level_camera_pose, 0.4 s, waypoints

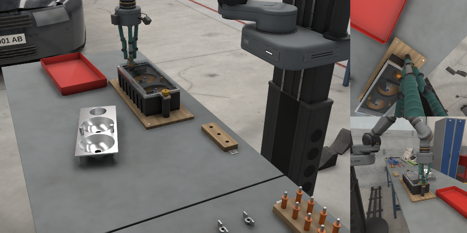R -185 551 1520, -1 100 -1, -23 0 97, 25. Base. Camera 667, 0 48 88, 100 0 0
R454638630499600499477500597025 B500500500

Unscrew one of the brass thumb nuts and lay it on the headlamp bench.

R454638630499600500407499537016
